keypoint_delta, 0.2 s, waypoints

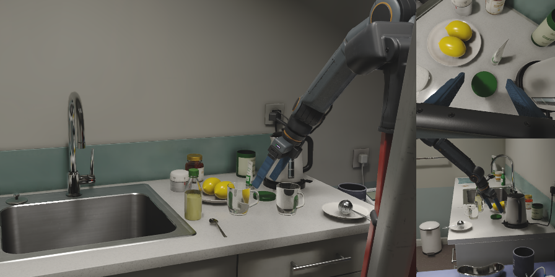R 193 452 1533, -39 87 29, 60 0 80, 100. Camera 513, 0 20 98, 100 -2 0

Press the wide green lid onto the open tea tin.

R500504500501499500501499500
